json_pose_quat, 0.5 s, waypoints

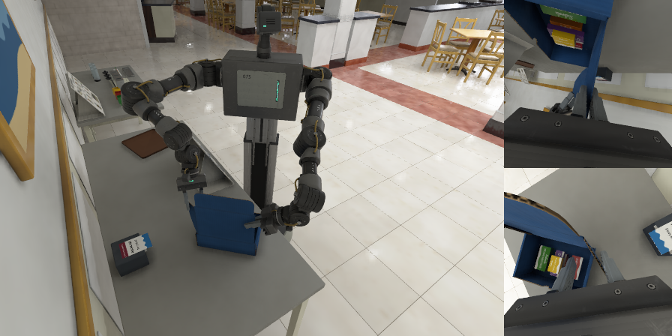R 592 -201 991, 44 18 -88, 39 -92 0, 46. L 637 19 972, -6 -86 -50, 100 -7 1, 7. Base. Camera 1301 96 1764, -78 -8 -62, -12 99 3
{"right": {"position": [0.592, -0.201, 0.991], "rotation": [0.048, -0.950, -0.193, -0.240], "gripper": 0.046}, "left": {"position": [0.637, 0.019, 0.972], "rotation": [0.345, 0.637, 0.587, -0.362], "gripper": 0.007}, "base": [0.000, 0.000, 0.000]}

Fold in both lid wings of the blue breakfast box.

{"right": {"position": [0.596, -0.229, 1.040], "rotation": [0.105, -0.960, -0.168, -0.199], "gripper": 0.049}, "left": {"rotation": [0.345, 0.636, 0.589, -0.361], "gripper": 0.000}}
